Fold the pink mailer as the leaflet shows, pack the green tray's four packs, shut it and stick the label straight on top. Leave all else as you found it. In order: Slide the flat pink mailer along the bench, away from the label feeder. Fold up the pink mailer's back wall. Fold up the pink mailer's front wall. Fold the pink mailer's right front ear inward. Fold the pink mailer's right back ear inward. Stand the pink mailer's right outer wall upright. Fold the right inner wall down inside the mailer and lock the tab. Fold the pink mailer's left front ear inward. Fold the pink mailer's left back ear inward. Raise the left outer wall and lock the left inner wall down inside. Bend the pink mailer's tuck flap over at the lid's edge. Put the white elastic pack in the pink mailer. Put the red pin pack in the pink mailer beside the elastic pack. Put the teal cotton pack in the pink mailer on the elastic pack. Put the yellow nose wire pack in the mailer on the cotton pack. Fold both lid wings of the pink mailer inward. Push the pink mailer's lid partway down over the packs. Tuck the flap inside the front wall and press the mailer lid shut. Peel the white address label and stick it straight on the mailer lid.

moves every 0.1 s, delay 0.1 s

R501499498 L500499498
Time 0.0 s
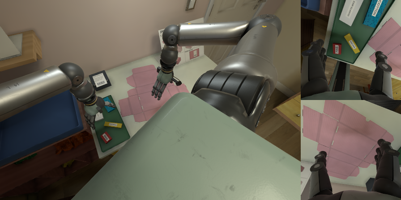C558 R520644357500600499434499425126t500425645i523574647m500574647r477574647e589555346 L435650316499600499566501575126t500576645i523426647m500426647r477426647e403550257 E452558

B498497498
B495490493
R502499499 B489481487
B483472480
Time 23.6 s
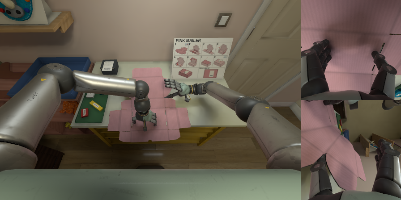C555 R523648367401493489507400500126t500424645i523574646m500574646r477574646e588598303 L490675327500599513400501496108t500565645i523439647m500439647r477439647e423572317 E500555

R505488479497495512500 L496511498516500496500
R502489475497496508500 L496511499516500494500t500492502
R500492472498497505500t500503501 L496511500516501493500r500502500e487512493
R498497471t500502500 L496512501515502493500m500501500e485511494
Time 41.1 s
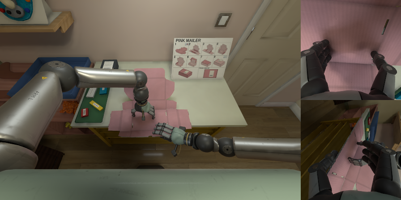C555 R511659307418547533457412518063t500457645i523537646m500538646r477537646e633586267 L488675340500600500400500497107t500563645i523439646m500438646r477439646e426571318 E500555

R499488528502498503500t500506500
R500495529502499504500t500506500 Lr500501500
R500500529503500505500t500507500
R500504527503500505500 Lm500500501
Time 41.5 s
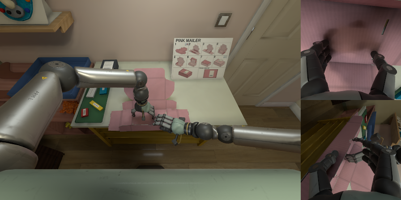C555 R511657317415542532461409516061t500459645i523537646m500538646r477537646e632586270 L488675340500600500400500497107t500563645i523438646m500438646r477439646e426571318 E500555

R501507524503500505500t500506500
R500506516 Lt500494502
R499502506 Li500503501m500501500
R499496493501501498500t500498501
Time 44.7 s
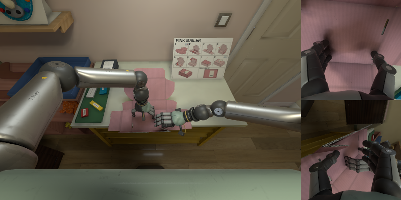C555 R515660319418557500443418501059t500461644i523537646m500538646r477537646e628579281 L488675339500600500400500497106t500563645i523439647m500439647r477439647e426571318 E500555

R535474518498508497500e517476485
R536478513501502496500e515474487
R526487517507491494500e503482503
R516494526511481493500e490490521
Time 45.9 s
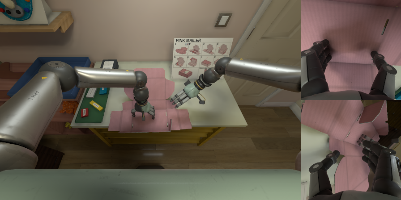C555 R541655352444581484450451429059t500461644i523537646m500538646r477537646e614559303 L488675339500600500400500497106t500563645i523439646m500439647r477439647e426571318 E500555

R504534518508486494500
R490531513505491496500
R478523502503495498500
R475512489501500499500 Lt500492502
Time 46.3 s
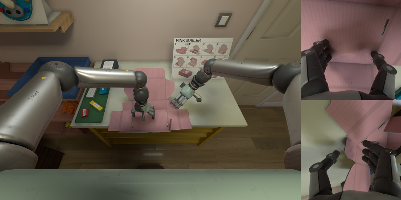C555 R538668356451585482459460418059t500461644i523537646m500538646r477537646e602564310 L488675339500600500400500497106t500563645i523439646m500439647r477439647e426571317 E500555

R483497480497507502500e512501491
R494486475492514505500 Lm500503501
R494481477490518507500 Li500506501
R488483481488520508500t500500501
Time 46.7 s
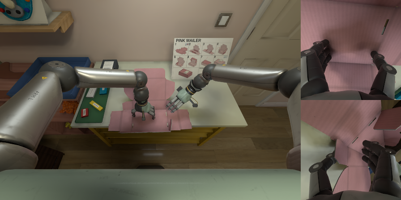C555 R533664347443581484448450431060t500460644i523537646m500538646r477537646e611565304 L488675339500600500400500497106t500563645i523439646m500439647r477439647e426571318 E500555

R481485487487520508500t500500501
R476488491487519508500 Lt500492502
R473493497487519509500t500502500
R473498502487519509500
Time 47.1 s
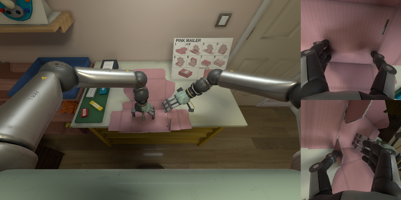C555 R523658343430570488439432460061t500459645i523537646m500538646r477537646e616571298 L488675339500600500400500497106t500563645i523439646m500439647r477439647e426571318 E500555

R475503508487518509500t500502500
R477507513487517509500t500502500
R482508515488515508500t500502500
R487508515490512507500t500502500 Lr500501500
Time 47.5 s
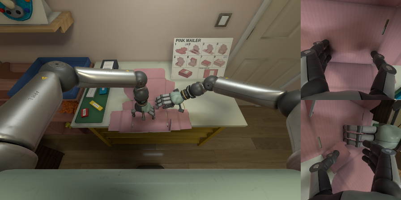C555 R513660348420559495441420490059t500461645i523537646m500538646r477537646e613581297 L488675339500600500400500497106t500563645i523439646m500439647r477439647e426571318 E500555

R493506511495507505500 Lt500491502
hold
R504494496505495497500
R510488490509489494500
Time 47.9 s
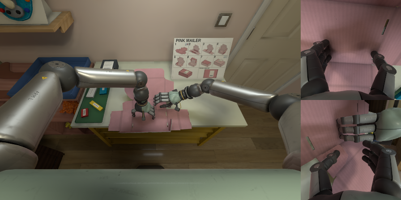C555 R512661350418557496443418494058t500462645i523537646m500538646r477537646e612582297 L488675339500600500400500497106t500563645i523439646m500439647r477439646e426571318 E500555

R513485489510487493500t500499500
R514487489510487493500e507476503
R516490491510486493500
R519496492510486493500
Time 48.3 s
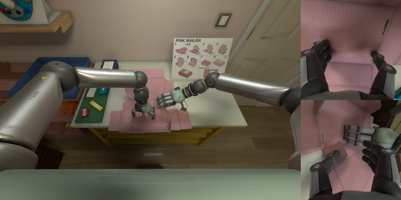C555 R519656346426566490439427469059t500461645i523537646m500538646r477537646e616573298 L488675339500600500400500497106t500563645i523439646m500439647r477439646e426571318 E500555

R527502492511485493500t500499500 Li500505502
R533505489510487493500
R533507480502500498500
R532509470495513504500
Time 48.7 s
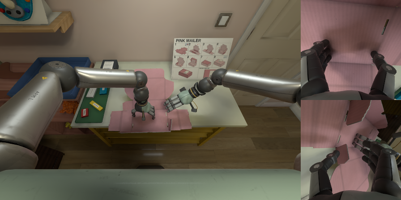C555 R533658340432573489439436454059t500461645i523537646m500538646r477537646e622568293 L488675339500600500400500497106t500563645i523439647m500439647r477439646e426571318 E500555

R530510466491520507500
R527509467490522508500
R526509467490522508500 Li500505501
R526510467490522508500 Lm500502500
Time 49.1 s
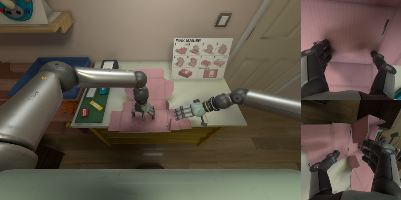C555 R545662326423564503436424484059t500461645i523537646m500538646r477537646e636571271 L488675339500600500400500497106t500563645i523439647m500439647r477439647e426571318 E500555

R526509467490522508500
R525509468491521508500
R515505480495513505500
R504501493498505502500
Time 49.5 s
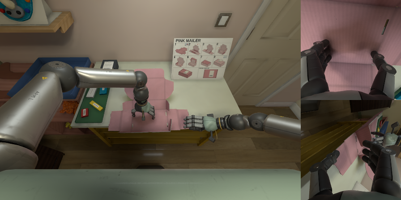C555 R555665315420557517444418511059t500461645i523537646m500538646r477537646e642568255 L488675340500600500400500497106t500563645i523439647m500439646r477439646e425571318 E500555

hold
hold
hold
hold
L498498495500498500500i500506501m500503501
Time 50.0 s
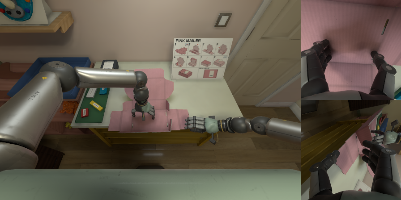C555 R555665315420557518444418512059t500461645i523537646m500538646r477537646e642568255 L488675339500600500400500497106t500563645i523439647m500439646r477439646e426571318 E500555

L499485492500494499500t500493501i500504500r500502500
L502471487502484498500t500498500i500501500e490487501
L502463480502475499500t500497500i500501500m500503500r500505501e491479502
L502467477501471499500t500504498i500500499m500499499r500502500e496474503
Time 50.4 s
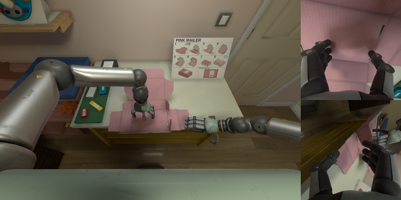C555 R555665314420557517444418512059t500461645i523537646m500538646r477537646e642568253 L488667334501600501402501479097t500556646i523443647m500442647r477441646e422565317 E500555

L503475478501470498500t500501499i500501499m500502499r500503500e497477502
L503485479501470498500t500498500i500502500m500501500r500503500e499487501
L503491479501470498500t500500499m500501500r500501500e503486502
Re499499504 L502496479501471498500t500501500m500501500e504494502
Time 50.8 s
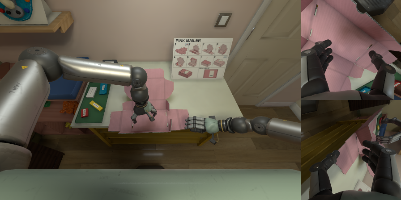C555 R555665314420557517444418512059t500461645i523537646m500538646r477537646e642568254 L490657325502600504421504439095t500557645i523445647m500444647r477444647e421557318 E500555

L502497479501471499500t500496500i500503500m500504500r500503500e503502501
L502499478501470498500t500499500i500501500m500501500r500501500e505506500
L502501479501471498500t500496500i500503500m500504500r500504500e508497502
L502506485500479499500t500496500r500502500e511498502
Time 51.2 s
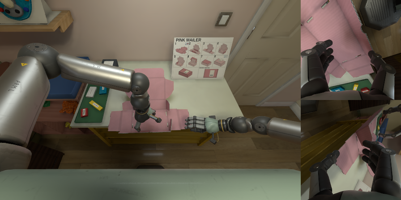C555 R555665314420557517444418512059t500461645i523537646m500538646r477537646e642568254 L491657316503600507456508411092t500555645i523447647m500446647r477446647e423557319 E500555

L503512489500487499500t500501500i500501500m500501500r500501500e505520499
L503513493501489499500t500500501i500501500m500501500r500501500e493552492
L498521496500492499500t500493500i500505500m500505500r500505500e490559487
L495531501500496500500t500499500i500501500m500501500r500501500e497534491
